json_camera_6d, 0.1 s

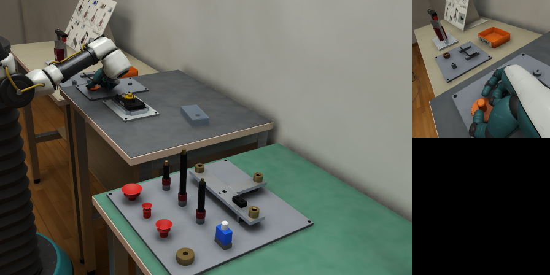R -403 -183 1575, -73 50 46, 27 -41 87, 14, tips 17 27 106, 17 67 108, 7 43 74, -10 40 66, -21 39 60. Base. Camera 567, 5 -90 -44
{"arm": {"position": [-0.403, -0.183, 1.575], "rotation": [-0.622, -0.766, -0.163, 0.275, -0.408, 0.871], "gripper": 0.014, "thumb": [0.017, 0.027, 0.106], "index": [0.017, 0.067, 0.108], "middle": [0.007, 0.043, 0.074], "ring": [-0.010, 0.040, 0.066], "little": [-0.021, 0.039, 0.060]}, "base": [0.000, 0.000, 0.000]}

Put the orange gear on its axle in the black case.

{"arm": {"position": [-0.403, -0.183, 1.575], "rotation": [-0.622, -0.766, -0.163, 0.275, -0.408, 0.870], "gripper": 0.010, "thumb": [0.018, 0.032, 0.106], "index": [0.018, 0.062, 0.108], "middle": [0.007, 0.043, 0.073], "ring": [-0.010, 0.040, 0.066], "little": [-0.021, 0.040, 0.059]}, "base": [0.000, 0.000, 0.000]}
